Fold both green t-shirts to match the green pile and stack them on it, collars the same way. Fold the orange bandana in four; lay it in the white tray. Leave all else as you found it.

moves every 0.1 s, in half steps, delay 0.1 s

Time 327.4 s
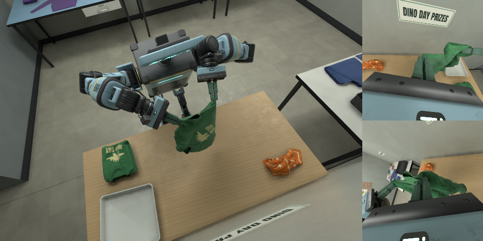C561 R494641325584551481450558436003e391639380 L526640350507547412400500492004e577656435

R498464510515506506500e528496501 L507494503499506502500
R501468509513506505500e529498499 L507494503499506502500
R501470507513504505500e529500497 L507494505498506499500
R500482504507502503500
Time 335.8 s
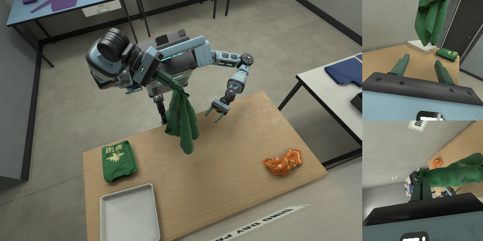C561 R492606339578555468440579487003e407634384 L531729377437501422422500563060e601724488

R506488500499522497500e504498500 L469512481485486511500
R507492499499520497500e508498501 L466510477483486510500
R507492499499520497500e509498504 L464508472485486511500
R507492499499520497500e514498504 L461506464485484511500
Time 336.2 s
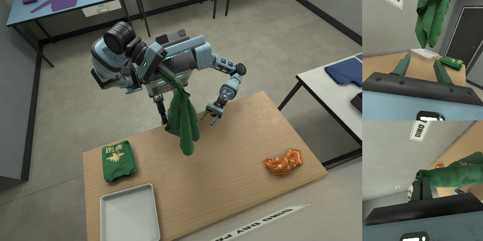C561 R493603339572552454440580497003e409634385 L522731370447485416415501553060e591744485

R506490500499520497500e516498504 L464504457484484508500
R505492498498518499500e516498504 L465506453484486506500
R505492498498516499500e514496508 L466504451486488507497
R504494500499514497500e512496507 L467502454488488508500
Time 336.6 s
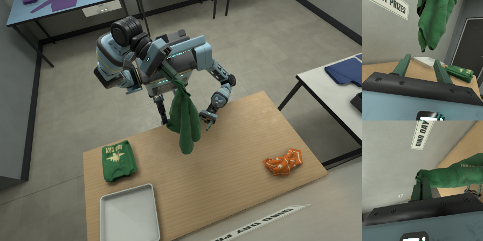C561 R494602339567551446441581504003e412633386 L516732361456474414411501545058e574762477

R504496500499514497500 L471500455489490506500
R502494501498512499500 L476498460491492505500
R503494499500510500500e516500502 L478498465491492505500
R503498499500508500500e516502498 L480500470492492503500
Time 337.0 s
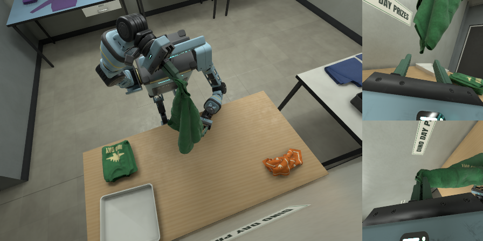C561 R495601339562550440442581509003e415633387 L510732352464465414408500539057e557772470

R503500499500508500500e509502499 L483502473495494502500
R502498501 L490500483
hold
hold
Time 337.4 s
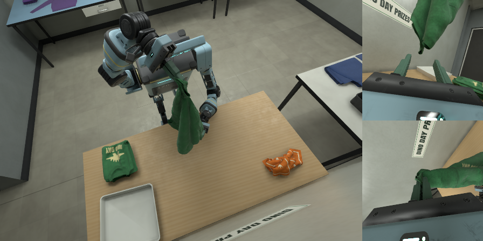C561 R495600338559550437442581511003e417633387 L508732349466463413407500536057e550774467

L500500500499500502500
hold
L500500500500500500500
hold
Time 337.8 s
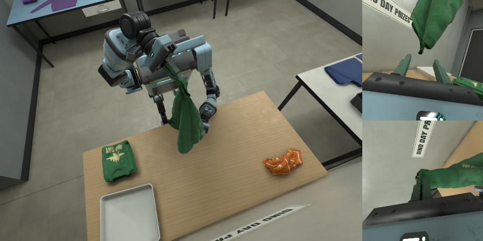C561 R495600338560550437442581511003e417633387 L508732348467462414407500536057e549775467

hold
hold
hold
hold
hold
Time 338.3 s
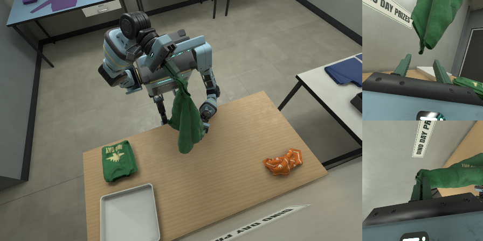C561 R495600338560550437442581511003e417633387 L508732348466462414407500536057e549774467

hold
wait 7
L498498495
L495494487500500500493
L492490477
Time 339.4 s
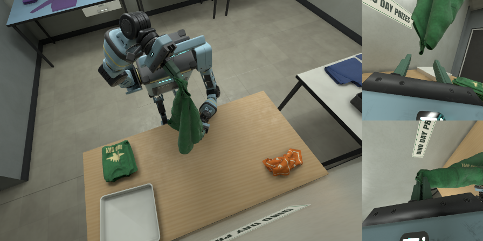C561 R495600339560550437442581511003e417633387 L507731347466462414407500536055e549774465

L491488470500500500492
L487484464
L486482462
L487484464
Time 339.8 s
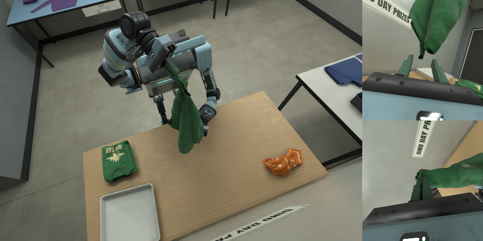C561 R495600338560550437442581511003e417633387 L505728340466462414407500536047e548772457

L487486469500500500497
L491488475
L494492484
L497496492
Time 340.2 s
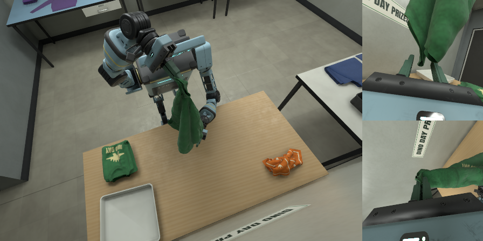C561 R495600338560550437442581511003e417633387 L502725334466462414407500536044e547770451

hold
hold
hold
L500500500500500500478
hold
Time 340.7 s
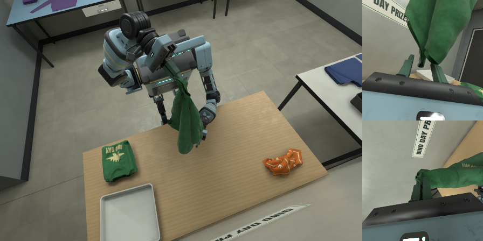C561 R495600338560550437442581511003e417633387 L502725334466462414407500536037e547770450

hold
hold
L500500500500500500478
hold
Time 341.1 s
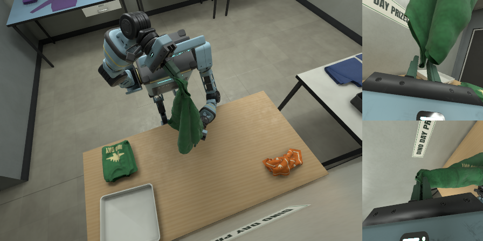C561 R495600338560550437442581511003e417633387 L502725334466462414407500536003e547770450

hold
hold
hold
hold
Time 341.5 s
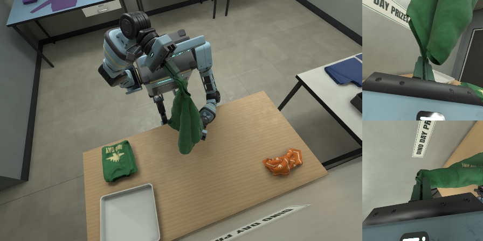C561 R495600338560550437442581511003e417633387 L502725334466462414407500536003e547770450

hold
hold
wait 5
Le509498499
hold
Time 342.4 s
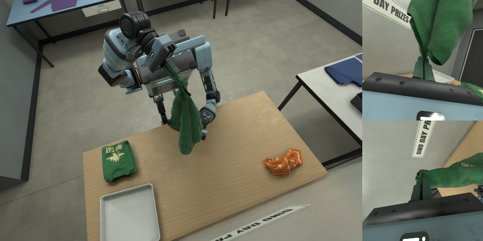C561 R495601338560550437442581511003e417633387 L502725334466462414407500536003e548770450

Le514494497
hold
Le521490496
L500502500
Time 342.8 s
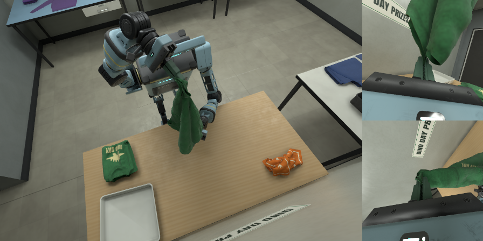C561 R495600338560550437442581511003e417633388 L502725334466462414407500536003e551768449

Le540476488
Le557462482
L502498501e560456480
Le555454477
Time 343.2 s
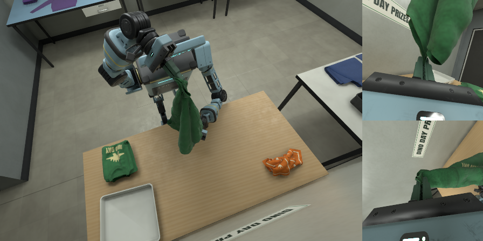C561 R495601338560550437442581511003e417633387 L502725334466462414407500536003e561762446

Le552448474
Le548444472
Le543442470
Le538440470
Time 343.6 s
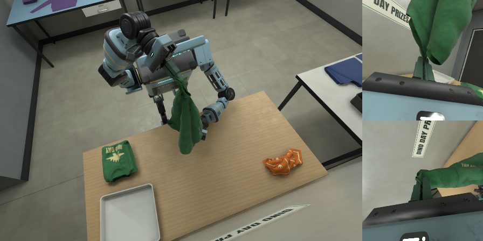C561 R495601338560550437442581511003e417633387 L502725334466462414407500536003e571750440

Le532438470
Le527438470
L500500500502500501500e522438468
Le517436468
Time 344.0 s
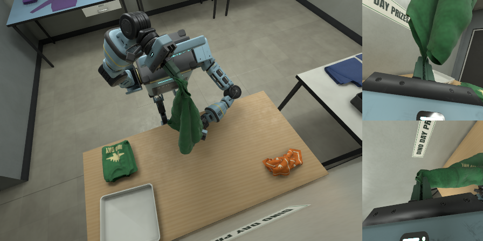C561 R495601338560550437442581511003e417633388 L502725334467462414407500536003e577736434

Le511434468
Le505434467
Le500434468
Le496434468
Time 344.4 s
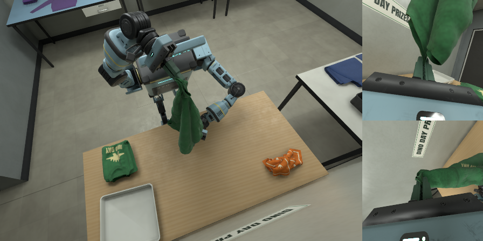C561 R495600338560550437442581511003e417633387 L502725334466462414407500536003e579722427

L501500498e494448474
Le496474488
hold
hold
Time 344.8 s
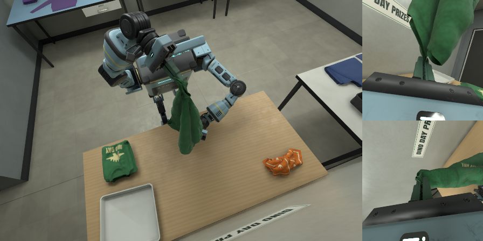C561 R495600339560550437442581511003e417632387 L502725334466463414407500536003e578715423

hold
hold
hold
hold
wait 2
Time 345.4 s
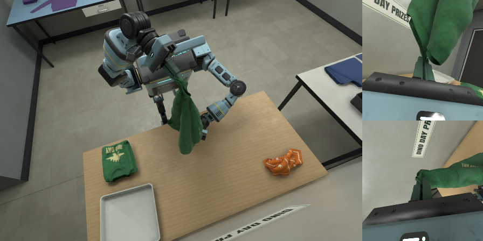C561 R495600338560550437442581511003e417633387 L502725334466463414407500536003e578715423

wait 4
Le502510505
Le505532515
Le505548524
Le503554525
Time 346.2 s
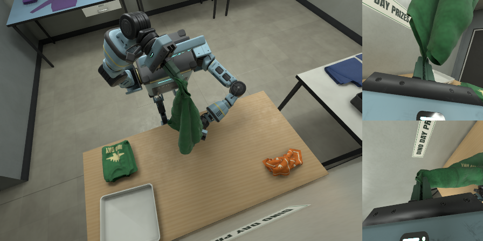C561 R495600338560550437442581511003e417633387 L502725334467463413407500536003e579721426

L499500502e500554526
Le496554526
Le493552527
Le489552526
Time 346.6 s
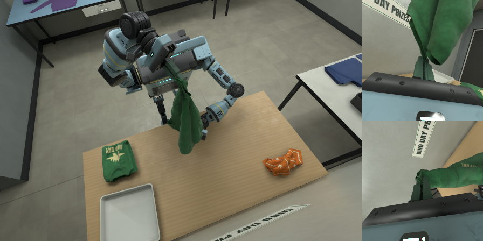C561 R495600339560550437442581511003e417633387 L502725334466463413407500536003e578733432

Le486552524
Le483552525
Le479552524
Le479546524
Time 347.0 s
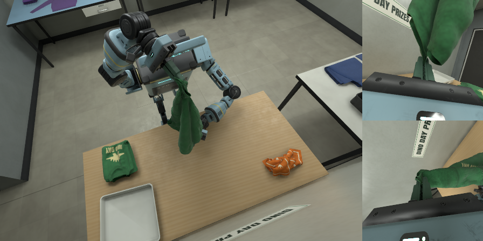C561 R495600338560550437442581511003e417633388 L502725334467463413407500536003e575744438

R498500499498498499500 L511496505503504497500
R494502498 L522490509507510494500
R493502497499496502500e496510488 L528488510509514495500
R492502499e501510487 L530488510509514493500
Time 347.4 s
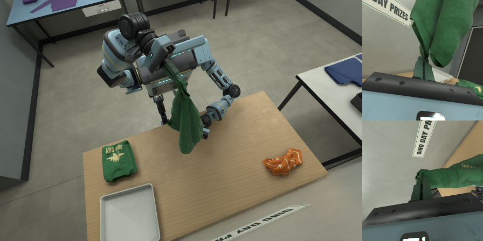C561 R494601338561550438442581509003e416634386 L506724335460467414409500542003e579743442

R493504497499498502500 L530486512509514493500
R491502496497496501500 L527488513511514494500
R488502497497496501500 L527486513511516494500
R486504496497496501500 L528484511511516494500e522488524
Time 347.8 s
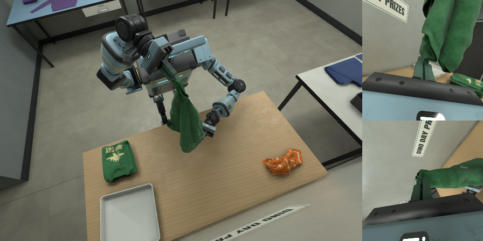C561 R492601338562550439441580506003e414635384 L512721338449476417414501552003e586736447

R488506497498496504500 L528484511512516492500e511506526
R487504495498496504500 L527484513512516492500e501520524
R486504496497496501500 L525482513512516492500e499516519
R483506495497496501500 L522480514512518492500e507496509
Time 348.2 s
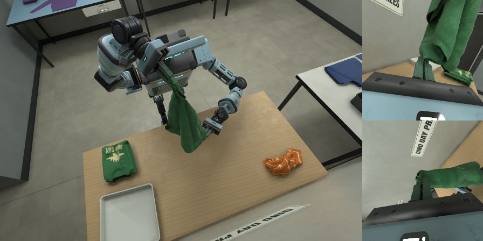C561 R490603337563550440439579503003e411636382 L519717341439487422421501562003e588738452

R481506494497494501500 L522480514516512487500e528456505
R481506494497492503500 L523480512520504484500e543420505
R476506495495492502500 L523478512520500482500
R474508494495492502500 L521476513520500482500
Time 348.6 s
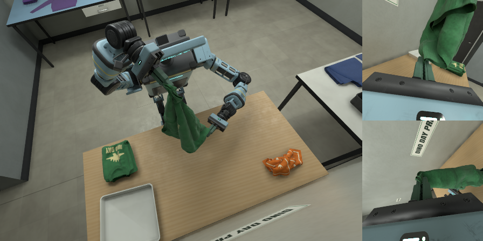C561 R485604335565549442438578497003e405639379 L524712344434504425425500566003e595724453

R472510490495492502500 L521476513523500481500
R469510491495492502500 L521474513524500479500
R465512490495492502500 L520472515524500479500
R463512489494492504500 L520470515524500479500
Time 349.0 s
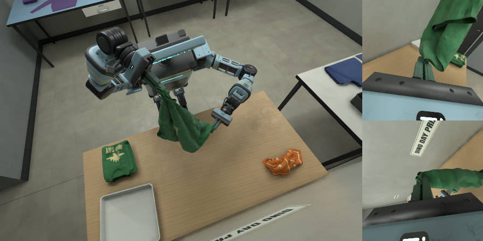C561 R478606333567548444437577490003e398643376 L528707347436526427425500566003e599710453

R462514488494490504500 L522466514524500479500
R460518488495490502500 L525460513524500479500
R454524485492488503500 L530454512520502478500
R448530485488486504500 L533448514515504478500
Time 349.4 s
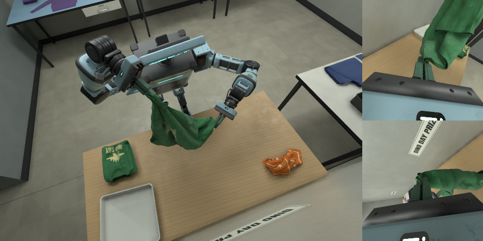C561 R469610331570547447436575482003e390648373 L533698350442548434425501566003e599699451

R439544481486484503500 L540436512513506479500
R429558479485480505500 L547426513511508479500
R427568476485480505500 L545420512509508478500e487438484
R435572480487480505500 L541422511507508479500
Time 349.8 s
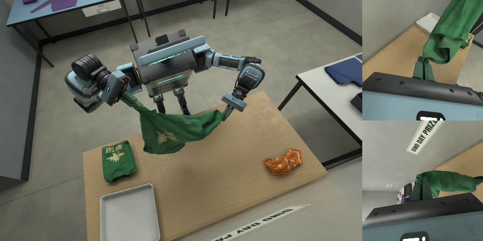C561 R455623326576544452437570465003e374662369 L543683353448562441429507570003e597688447

R452574486487482505500 L533428509507508479500
R471572492485482505500 L521436507505506478500
R486566496486484503500 L512442503496504479500
R496560500488488504500 L507450499487502479500
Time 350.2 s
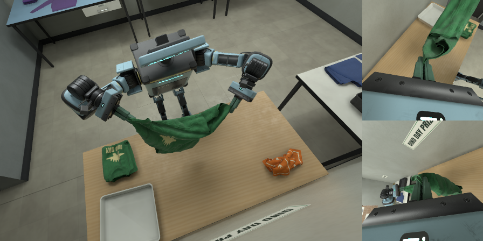C561 R447638324580541457441563449003e362676369 L548668354456571445435517574003e593677443

R503556503490490504500 L504454500483500478500
R505556504490490504500 L503456499482500480500
R503556503488490504500e470532514 L500458500484500480500
R501552503488490502500 L500462500484500480500
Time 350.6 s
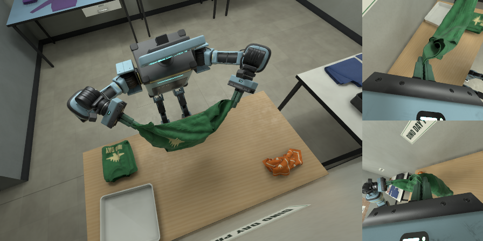C561 R448651325582540460443556440003e356684371 L548659354466570436439535571003e591671443

R503550503490490502500 L499464502484500480500
R507548505490492502500 L498466504485500483500
R508546506490492502500 L497470503485500483500
R508544506490492502500 L495472502487500484500
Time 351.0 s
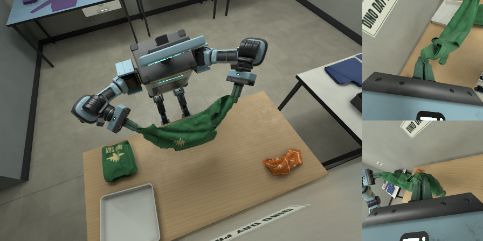C561 R449663326584539463447549431003e352690374 L548651355477565428446553565003e590667444

R508542506490492502500 L494474504487500484500
R508542506492492503500 L492478503488500486500
R510540506492494503500 L493480501488500486500
R512540507492494503500 L492480503488500486500e499488508
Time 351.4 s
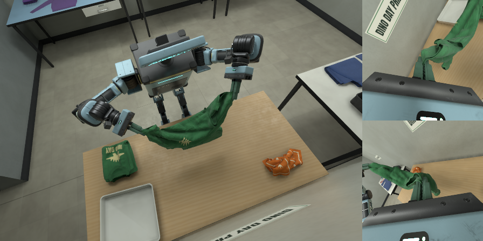C561 R451671327585538465450544426003e349694375 L546646355483562423451563561003e589665445

R514540508493494501500 L492482503488500486500e498484510
R512536507493494501500 L492484503490500487500
R508522506495496502500 L493492501493502491500
hold
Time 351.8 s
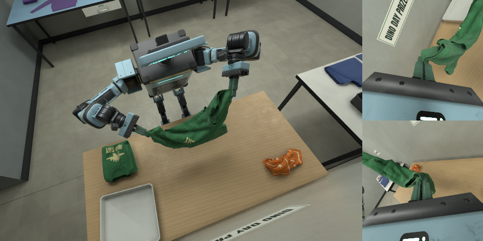C561 R454678329586538466452539421003e348697376 L545643356488557419458571556003e589663446

L500500500500500500500
R500500500
hold
hold
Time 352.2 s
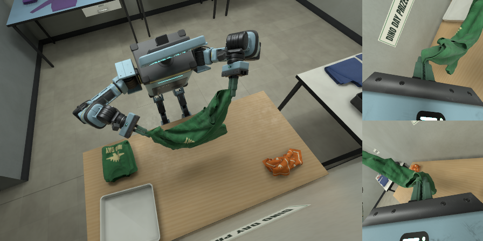C561 R454678329586538466452539421003e348697376 L545643356488557419458571556003e589663446

hold
hold
hold
hold
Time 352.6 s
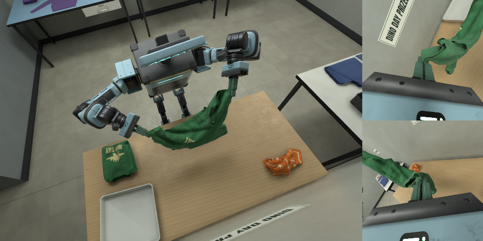C561 R454678329586538466452539422003e348697376 L545643356488557419458571556003e589663446

hold
R500502500498500499508 L500496500499500497500
R500504500498498499522 L500494500498500495500
R500504500497498501500 L498492499498500495500
R498506499497500501539 L494490498498500495500
R497508501497500501500 L492486499497500492500
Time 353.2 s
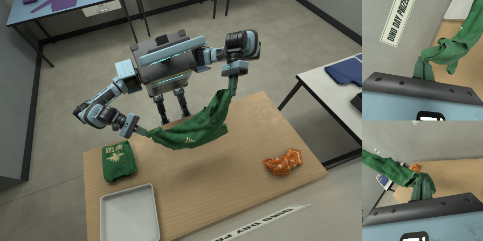C561 R454679329586537466452538420003e347698377 L544642356490557418460573555003e588661446

R495510502496498500540 L490484498496502490500
R491512505493494497532 L486480496496502483500
R485514509487492495523 L481476494496502479500
R473518517482490492500 L471466492496504472500
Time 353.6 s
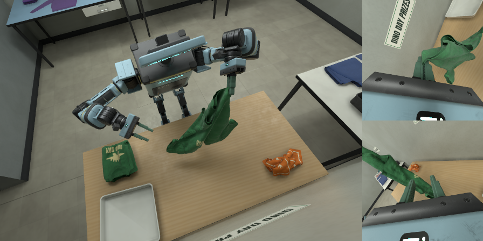C561 R453681329588535467455535418053e344699380 L542638355495555417468578554003e584657444

R461522527480488490507 L462460488496506468500
R451526534479488489500 L453456487494504467500
R452530537479488489504 L452458486494504467500
R467532534480488490500 L457466489495504470500
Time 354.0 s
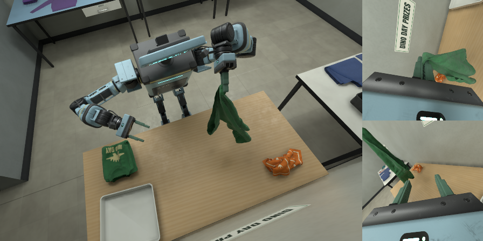C561 R443687337593522471466523409065e332699395 L532629352506552415492585552003e574648439

R481532531481490488500 L467474491497504475500e461484475
R494532526484492487500 L476484490499502480500e469492476
R504532521486494488500 L480490492501502487500
R509530521486494486500 L481490494499502491500
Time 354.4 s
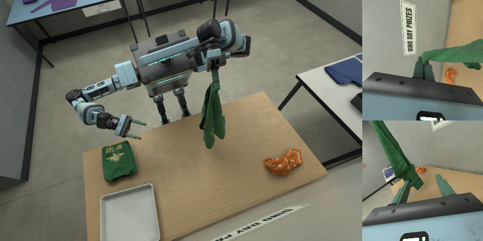C561 R440693342596511475474515405065e328696404 L526625350512550414506586551003e567645435

R512532522488494486500 L483492495501502492500
R517534522488496486500 L484492496501502492500
R521536522488496486500 L484494496502502490500
R527538524488496486500 L486494496502500490500
